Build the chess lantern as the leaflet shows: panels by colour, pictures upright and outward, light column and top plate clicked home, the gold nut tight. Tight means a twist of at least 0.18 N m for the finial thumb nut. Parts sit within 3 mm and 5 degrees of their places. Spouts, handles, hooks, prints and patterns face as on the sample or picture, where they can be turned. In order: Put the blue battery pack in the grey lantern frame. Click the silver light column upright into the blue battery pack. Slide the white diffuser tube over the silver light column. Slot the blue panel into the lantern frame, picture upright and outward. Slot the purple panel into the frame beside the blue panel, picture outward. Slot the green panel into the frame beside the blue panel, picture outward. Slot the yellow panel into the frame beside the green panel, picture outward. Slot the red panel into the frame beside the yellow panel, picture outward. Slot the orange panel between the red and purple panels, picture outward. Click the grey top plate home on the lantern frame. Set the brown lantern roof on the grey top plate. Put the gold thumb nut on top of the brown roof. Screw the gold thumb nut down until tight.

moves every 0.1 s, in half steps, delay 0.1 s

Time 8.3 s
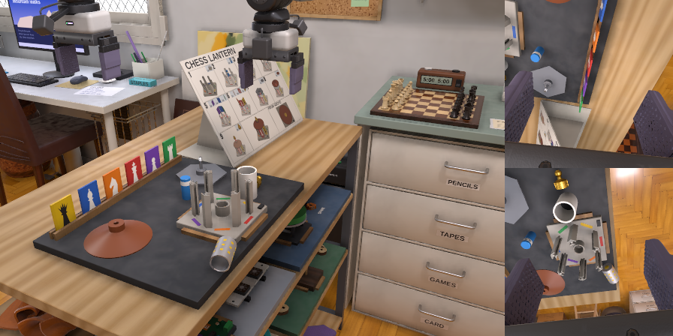C526 R506563469500600500589500455094e569500420 L422553460500600500411500545094e351510418

hold
B500503494
B500512479
B500522461
B500529448
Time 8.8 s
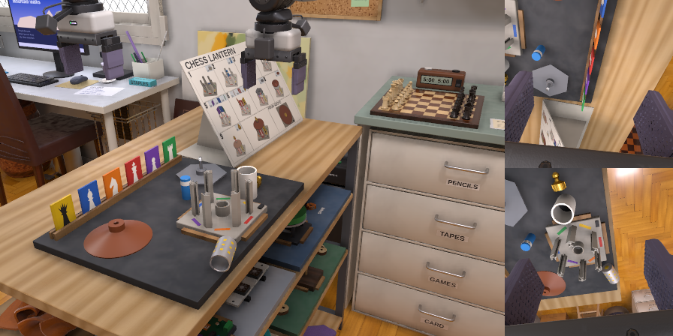C526 R508563469500600500587500450094e568500417 L423553465500600500413500550094e351510427

B499530446
B498526454
B498517470
hold
